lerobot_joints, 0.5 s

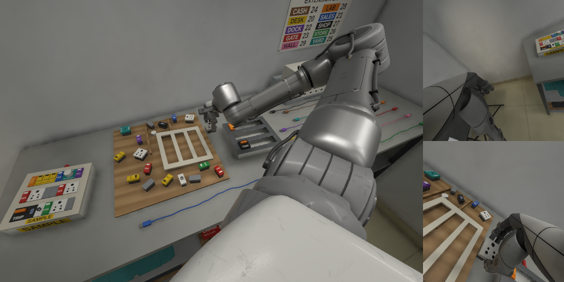R joints 0 100 -36 126 28 -52 100, 476 -546 116, 1 0 -100, 84 -55 0, 41, tips 14 21 134, 26 78 135, 7 78 135, -11 47 60. L joints 35 137 -60 133 103 -19 18, 405 561 310, 0 0 -100, -100 0 0, 104, tips 9 10 133, 25 -112 135, 6 -113 135, -11 -113 131. Torso joints 783. Base. Head -52 46. Camera 101 -65 643, 42 -55 -72, -79 -61 0
{"right_j1.pos": 0.0, "right_j2.pos": 99.8, "right_j3.pos": -36.4, "right_j4.pos": 126.2, "right_j5.pos": 28.3, "right_j6.pos": -51.6, "right_j7.pos": 100.0, "right_grip.pos": 39, "right_thumb_x.pos": 13.7, "right_thumb_y.pos": 20.9, "right_thumb_z.pos": 133.9, "right_index_x.pos": 25.8, "right_index_y.pos": 77.6, "right_index_z.pos": 135.5, "right_middle_x.pos": 6.7, "right_middle_y.pos": 77.8, "right_middle_z.pos": 135.4, "right_ring_x.pos": -10.7, "right_ring_y.pos": 47.0, "right_ring_z.pos": 60.1, "left_j1.pos": 35.5, "left_j2.pos": 137.4, "left_j3.pos": -59.5, "left_j4.pos": 132.7, "left_j5.pos": 102.6, "left_j6.pos": -19.4, "left_j7.pos": 18.4, "left_grip.pos": 100, "left_thumb_x.pos": 8.8, "left_thumb_y.pos": 9.9, "left_thumb_z.pos": 133.1, "left_index_x.pos": 24.9, "left_index_y.pos": -112.5, "left_index_z.pos": 134.8, "left_middle_x.pos": 6.5, "left_middle_y.pos": -112.6, "left_middle_z.pos": 135.3, "left_ring_x.pos": -11.4, "left_ring_y.pos": -113.2, "left_ring_z.pos": 131.3, "t1.pos": 782.6, "forward.pos": 0.0, "left.pos": 0.0, "turn_left.pos": 0.0, "pan.pos": -52.5, "tilt.pos": 45.9}

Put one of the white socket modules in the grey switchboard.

{"right_j1.pos": -9.8, "right_j2.pos": 119.3, "right_j3.pos": -53.5, "right_j4.pos": 117.9, "right_j5.pos": -8.3, "right_j6.pos": -23.8, "right_j7.pos": 143.2, "right_grip.pos": 25, "right_thumb_x.pos": 14.7, "right_thumb_y.pos": 32.9, "right_thumb_z.pos": 131.9, "right_index_x.pos": 25.5, "right_index_y.pos": 71.3, "right_index_z.pos": 134.4, "right_middle_x.pos": 6.4, "right_middle_y.pos": 72.3, "right_middle_z.pos": 133.2, "right_ring_x.pos": -10.7, "right_ring_y.pos": 47.1, "right_ring_z.pos": 60.0, "left_j1.pos": 35.4, "left_j2.pos": 137.5, "left_j3.pos": -59.4, "left_j4.pos": 132.7, "left_j5.pos": 102.5, "left_j6.pos": -19.4, "left_j7.pos": 18.6, "left_grip.pos": 100, "left_thumb_x.pos": 8.8, "left_thumb_y.pos": 9.9, "left_thumb_z.pos": 133.1, "left_index_x.pos": 24.9, "left_index_y.pos": -112.5, "left_index_z.pos": 134.8, "left_middle_x.pos": 6.5, "left_middle_y.pos": -112.6, "left_middle_z.pos": 135.3, "left_ring_x.pos": -11.4, "left_ring_y.pos": -113.2, "left_ring_z.pos": 131.3, "t1.pos": 782.5, "forward.pos": 0.1, "left.pos": 0.0, "turn_left.pos": 0.0, "pan.pos": -52.4, "tilt.pos": 45.9}
